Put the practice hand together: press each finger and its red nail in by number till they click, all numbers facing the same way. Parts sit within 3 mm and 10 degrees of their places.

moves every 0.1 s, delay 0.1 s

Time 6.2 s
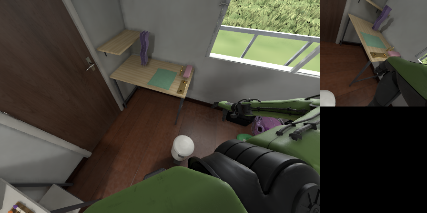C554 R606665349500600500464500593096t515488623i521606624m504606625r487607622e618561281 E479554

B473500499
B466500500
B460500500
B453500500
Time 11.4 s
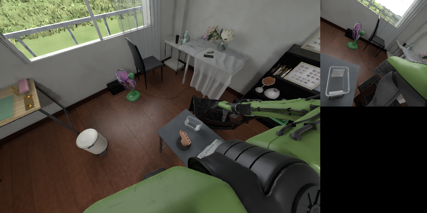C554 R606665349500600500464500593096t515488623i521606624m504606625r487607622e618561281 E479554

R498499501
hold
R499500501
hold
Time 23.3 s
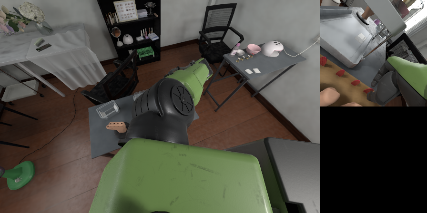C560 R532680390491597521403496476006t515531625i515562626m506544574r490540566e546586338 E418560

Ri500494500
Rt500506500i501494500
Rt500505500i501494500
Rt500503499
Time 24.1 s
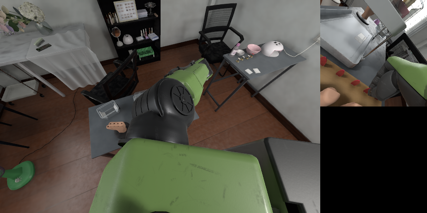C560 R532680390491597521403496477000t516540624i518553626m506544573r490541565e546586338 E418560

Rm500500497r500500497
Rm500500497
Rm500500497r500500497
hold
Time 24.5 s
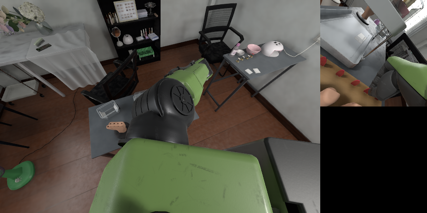C560 R532680390491597521403496476000t515541624i516552625m506544569r490541561e546587338 E418560

Rt504522490m500500497r500501497
hold
Rm500500497r500501498
hold
R500495500m500501498r500501498e500495500
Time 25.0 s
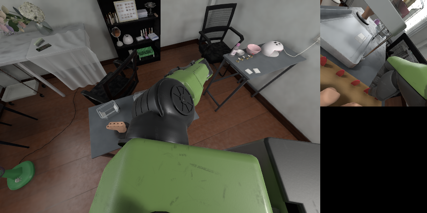C560 R532680390491597521403496477000t515541624i516553625m506544565r490542557e546587338 E418560

R500487500e500487500
R500479500e500481500
R500476499e500478500
R499477499e500478500
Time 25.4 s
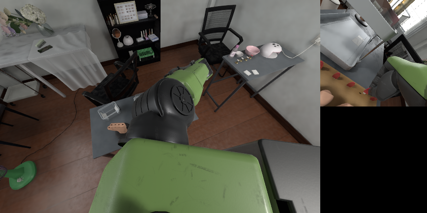C561 R532680390491597521403496476000t515541624i516553625m506545563r490543556e545588338 E418560

R499482499e500481499
R500491499e500490499
Re500498499
hold
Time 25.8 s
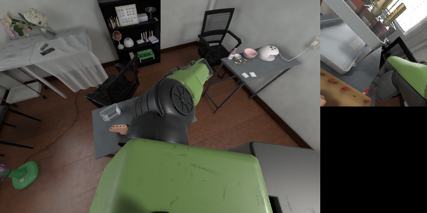C560 R532680390491597521403496476000t515541624i516553625m506545563r490543556e546586338 E418560

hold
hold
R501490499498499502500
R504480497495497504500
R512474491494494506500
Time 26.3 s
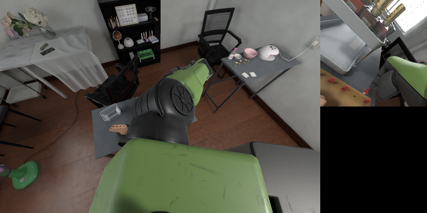C560 R532679390489597520403494476000t515541624i516553625m506545563r490543556e545586338 E418560

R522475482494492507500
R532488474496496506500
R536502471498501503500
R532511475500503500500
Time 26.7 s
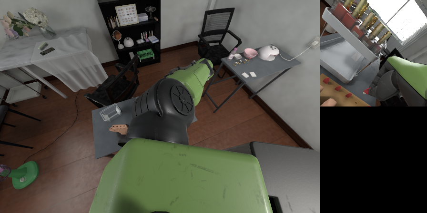C561 R541670383479597511406484469000t515541624i516553625m506545563r490543556e547587336 E418560

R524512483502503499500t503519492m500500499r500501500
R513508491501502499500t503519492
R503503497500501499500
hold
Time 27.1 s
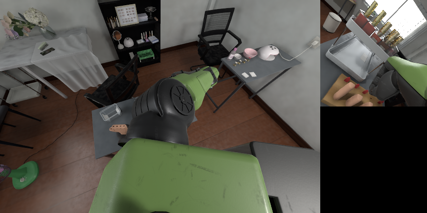C560 R551675375480597513405484473000t514543623i517551625m506545563r490543556e551591331 E418560

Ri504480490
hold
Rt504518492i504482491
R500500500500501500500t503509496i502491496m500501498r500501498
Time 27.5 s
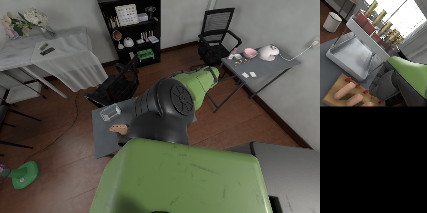C560 R551675375480597513405484473000t513543623i517551625m506545563r490543556e551591331 E418560

R500503500500506502500t502500499i501500500
R500507498500511504500t502499499m500500501r500499501
R500509498500509503500m500499504r500498503
R500508498501504500500m500499505r500498504
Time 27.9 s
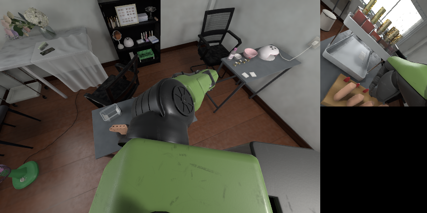C561 R551676375478597514404481481000t514541623i518553625m506546561r490544554e549595329 E418560

R500506499m500499504r500499504
R500505499501501499500t500495501i499501501m500499510r500498509
R500505500t501498501i500500501
R499504500501500499500m500500506
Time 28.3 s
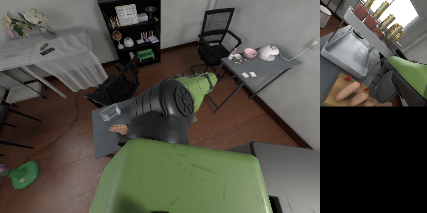C560 R551679375479596516403482484000t514540623i517553626m506544568r490541561e549597328 E418560

R499504499501500499500
R500503499t500501501i500499500
Rt500502501
Ri499499499
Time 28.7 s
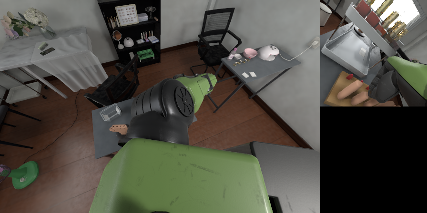C560 R551681375480597517403483485000t515538624i518553626m506544574r490540566e549598328 E418560

Rt500504500
Rt501508497i501491497m500500499r500500499
R500500500t501504499i500499500m500500497r500500498
Rm500500498
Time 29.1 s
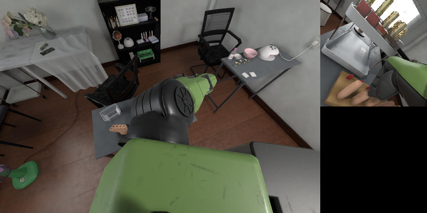C560 R551681375480597517403483484000t514539625i517549625m506544574r490540566e549598328 E418560

R500501500500500499500t500505498i500498499
R500503500t501506498i501496499m500500499r500501498
R501505500501501498500m500500498
R502507499502501498500t501504499i501499500
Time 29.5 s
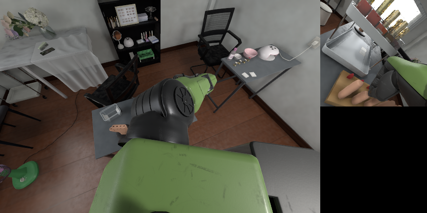C560 R551682375482597517402484485000t514539624i517550625m506544572r490541563e549597328 E418560

R501505499t501506498i501497499
Rt502511496i501490496m500500499r500500499
R498500500t502508498
R497496500498500502500
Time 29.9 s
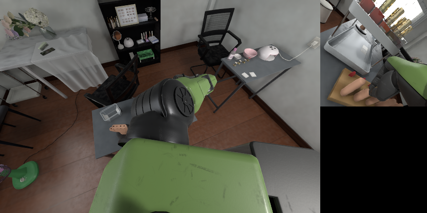C560 R552683375483597519402486485000t513541624i517551626m506544570r490541562e549598328 E418561

R497492500498499503500t502508498
R499490500498498503500t502510497i501492497
R500493500t503511497i502491497m500500499r500500499
Rt503512496i502490496
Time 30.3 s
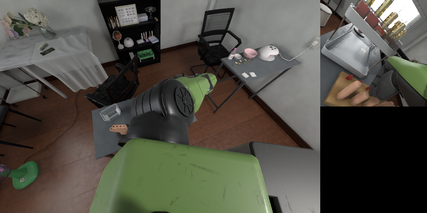C560 R551680375480597516403482484000t513541624i517551625m506544569r490541562e549597328 E418560

Rt503512496i502487495m500500499r500500499
Rt503513495i502486494m500500499r500500499
R500499499t503514495i502485494m500500498
R500494500499500501500t502508497i501492497m500500497r500501497
R501489501499500502500t502503499i501496499
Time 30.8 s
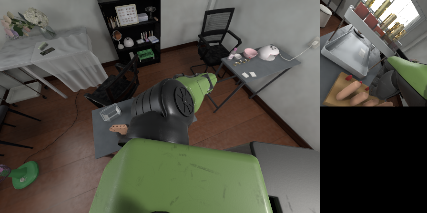C560 R551679375479597516403482484000t513542624i517551625m506544567r490541560e549597328 E418560

R501488501499499502500i501496499m500500499r500501499
R500489500499499502500i501496499m500500501r500500501
R500493499m500500502r500499502
hold
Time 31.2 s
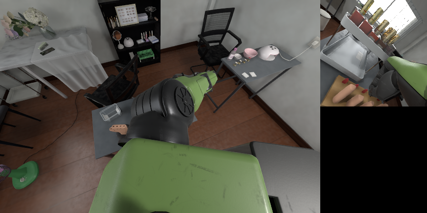C561 R551675375476596514404479483000t514541624i517551626m506544566r490542559e548597329 E418560

Rt501504498i501497499
Rt501503498
R499499501
R496496507501497499500t501501499i500501500m500500502r500500502
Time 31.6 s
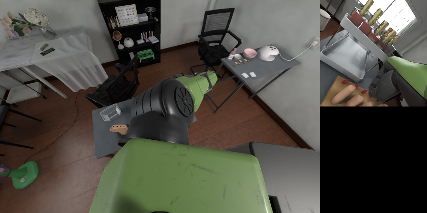C560 R551675375476596514404479483000t514539624i518550625m506544567r490541560e548597329 E418560

R491491516503494498500t501495500i499510502m500500504r500499504
R486485525505490495500t501491500i498513501m500500506r500499505
R483481531506487493500t501491500i499515501m500500505r500499504
R481481532507487492500i498512500
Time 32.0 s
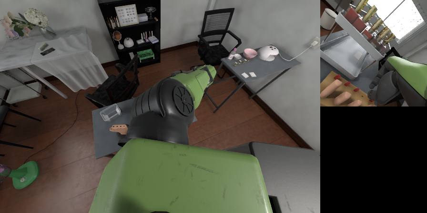C560 R547670383480596517405485471002t514533624i517558627m506544572r490540564e547592333 E418560

R481481531507487491500t500498500i499504499
R482482529507487491500
R483483527508488491500
R485487523507490492500i499500500
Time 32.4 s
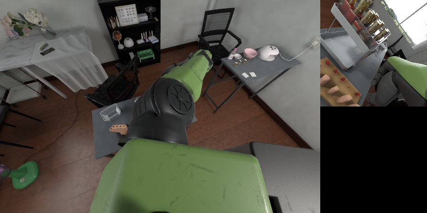C560 R539662397488596524412501453009t515529624i516564626m506544574r490540566e544579342 E418561

R488490517505492493500t500501500
R494495509503495496500
R498498503
hold
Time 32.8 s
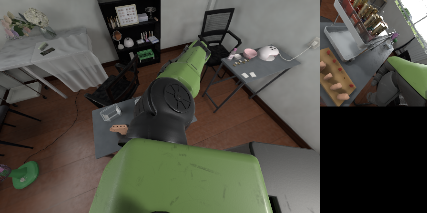C560 R535659403494595530418512445009t515530624i515564626m506544574r490540566e540573347 E418560

hold
R498500499498503501500
R495500498496507503500
R493500498494510505500t500500501
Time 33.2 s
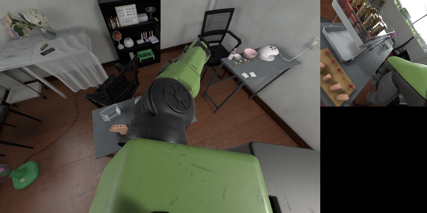C560 R534659403494596528416510447008t515530624i515564626m506544574r490540566e539573347 E418560

R492501497492512506500
R491502496491513506500
R490502496492513506500
R491500497493511505500
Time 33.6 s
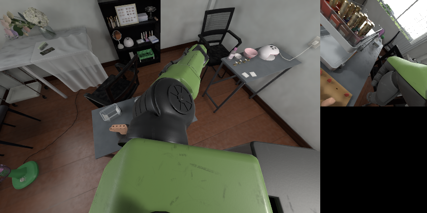C561 R531659401490598518407497463008t515530625i515564626m506544574r490540566e539577346 E418561

R494500497495508504500
R498501498497504503500
hold
R500500500500500500500
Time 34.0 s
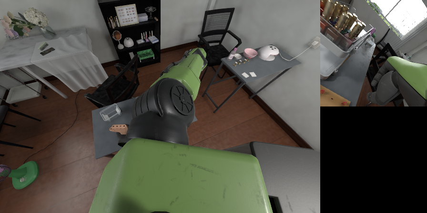C560 R528659400486598513404490473008t515530625i515564626m506544574r490540566e539580345 E418560

hold
hold
hold
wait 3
R500501499
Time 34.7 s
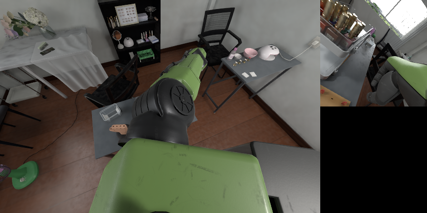C561 R528659400486598513404490472008t515530625i515564626m506544574r490540566e539580345 E418560

R500507499e501505500
R500515499e500514500
R500522500e500520500
R500527501e501523499
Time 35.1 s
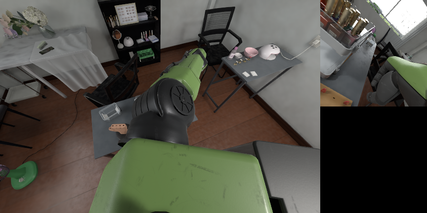C560 R528660400486598513404491472008t515530625i515564626m506544574r490540566e539579345 E418560

R500527501e501523499
R500524501e500523500
R500522501e500522500
R500522501e500522500
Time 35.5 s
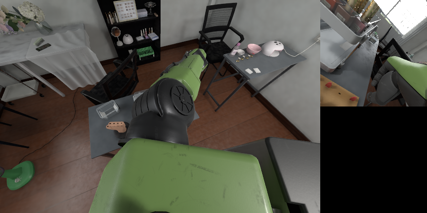C560 R528661400487598514404491473008t515530625i515564626m506544574r490540566e539579344 E418560

R500522501e500522500
R500518501e499521501
R500511500e499515501
R500504500e500506500
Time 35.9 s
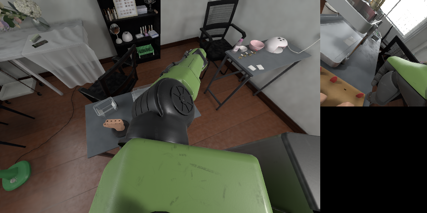C561 R528660400486598513404491472008t515530625i515564626m506544574r490540566e539579345 E418561

hold
R500500499
hold
hold
R500508499501501499500
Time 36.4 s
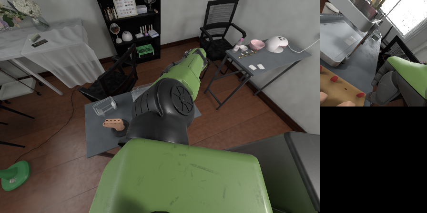C560 R528659400486598514404491472008t515530625i515564626m506544574r490540566e539580345 E418560

R500516498503502498500
R500517498503502498500
R499515499503502499500
R500512499503502499500
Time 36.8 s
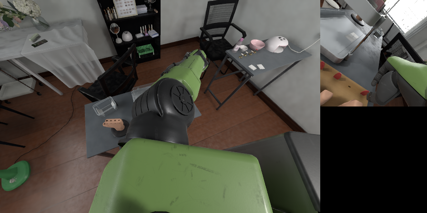C560 R528665400489598517404493474008t515530625i515564626m506544574r490540566e540581344 E418560

R500509499502501499500
R500504500
R500501500501500500500
hold
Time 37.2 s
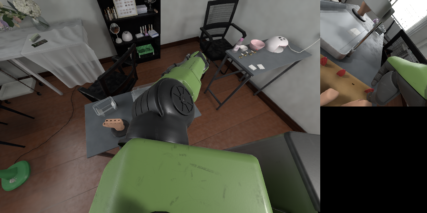C560 R528668400490598520403495476008t515530625i515564626m506544574r490540566e541582343 E418560

hold
Rt501506500i501495500
hold
Rt500506500i500495500
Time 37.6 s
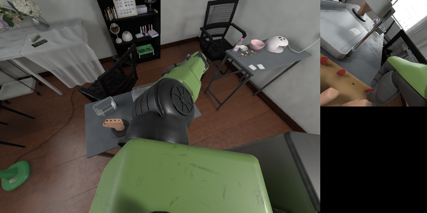C560 R528669400490597520403495476005t515533625i516562626m506544574r490540566e541582343 E418560

Rt500506500i500495500
Rt500505500i501495500
Rt500506500i501494500
Rt500503499
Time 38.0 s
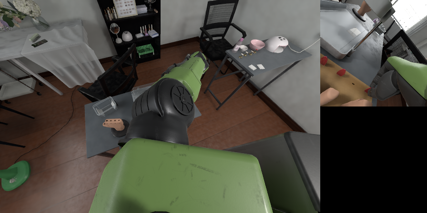C560 R528669400490597520403495476000t515540625i516556626m506544574r490540566e541582343 E418560

Rt500508497i501493497m500500499r500501499
Rt501513495i502487494m500500497r500500497
Rt502516494i503485493
Rm500500497r500500497
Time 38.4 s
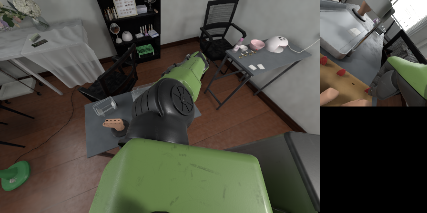C561 R528668400490597520403495476000t515541624i516554625m506544572r490540564e541582343 E418560

Rm500500497r500500497
Rm500500497
Rm500500497r500500497
hold
Rt501507498i500493498r500500499
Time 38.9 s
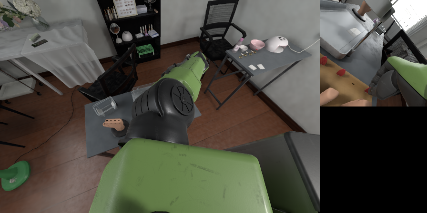C561 R528668400490597520403495476000t515542624i519554626m506544568r490540559e541582343 E418560

Rt500499500i500499500m500500501r500500502
Rt500498500i500501500m500500502r500500502
Rt500497500i500502500
Rt500497500i500504500
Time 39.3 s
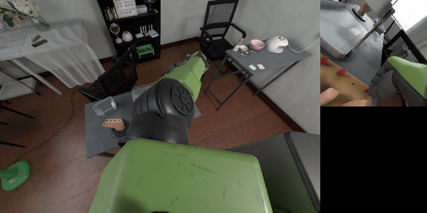C560 R528668400490597520403495476000t515540625i518556626m506544569r490540561e541582343 E418560

Rt500495500i499504500m500500501r500500501
Rm500500503r500500503
Ri498501500m500500504r500500504
Rr500500504
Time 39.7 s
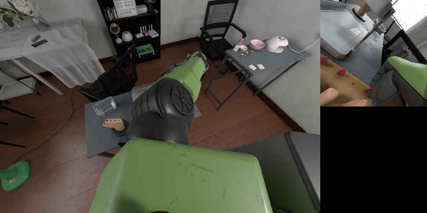C560 R528669400490597520403495476002t515535624i517560626m506544571r490540563e541582343 E418560

Rm500500502
Ri499500499
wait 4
Rt500505500i501497501
hold
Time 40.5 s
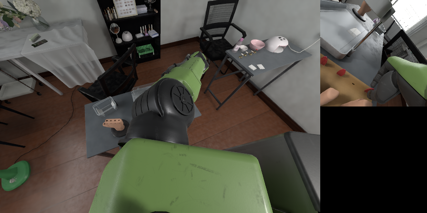C560 R528669400490597520403495476002t515535624i516559625m506544574r490540566e541582343 E418560

Rt500505500i501495500
Rt499505500i500493500
Rt500502499i500496499
Rt501507497i501492497m500500499r500500499
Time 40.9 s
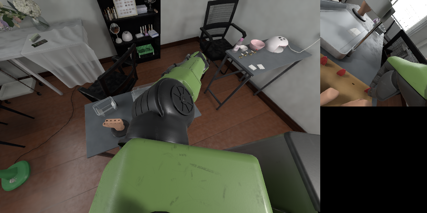C560 R528669400490597520403495476000t515539625i516555626m506544574r490540566e541582343 E418560

Rt502512495i502488495m500500497r500500497
Rt501514494i502487494
Rt501514495i502487495m500500497r500500497
Rm500500497r500500497
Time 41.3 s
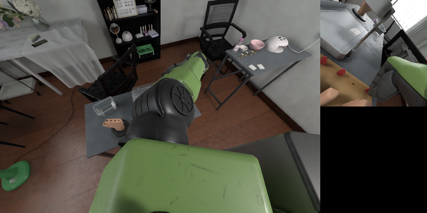C561 R528669400490597520403495476000t515541624i516553625m506544571r490540563e541582343 E418560

R500500500m500500497
R500499500m500500497r500500497
R500498500
R500496500499500500500m500500497r500501497
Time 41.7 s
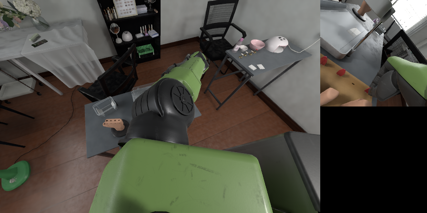C560 R528668400490597520403495476000t515541624i516554625m507544568r490540560e541582343 E418560

R500494500499499500500
R500493500499499501500
R500493500498499501500t502513495m500501497r500501499
R500494500
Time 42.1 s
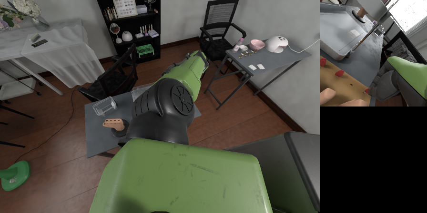C560 R528666400489598519403494475000t515541624i516554625m507544565r490541557e540581343 E418560

hold
Rr500501499
hold
hold
R500498499
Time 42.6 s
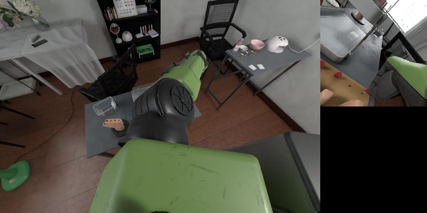C560 R528665400489598517404493474000t515541624i516554625m507545563r490543556e540581344 E418560

R500493499e500494500
R500487499e500488500
R500481499e500482500
R500475499e499478501
